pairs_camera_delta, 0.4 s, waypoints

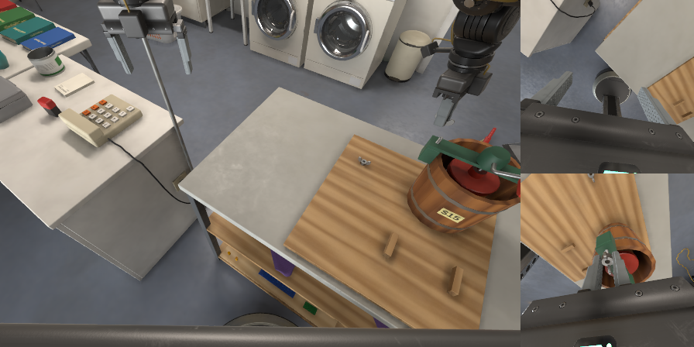R 424 -128 592, 14 69 71, 74 -55 38, 18. L -205 -215 513, 0 58 81, 100 1 -1, 110. Camera 688, 0 -58 -81

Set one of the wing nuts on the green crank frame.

R: position x=+11 y=+15 z=-10 rotation rx=-0.1 ry=+0.7 rz=+1.0 grip=-18 | L: position x=+1 y=+0 z=+0 rotation rx=+0.0 ry=-0.1 rz=+0.0
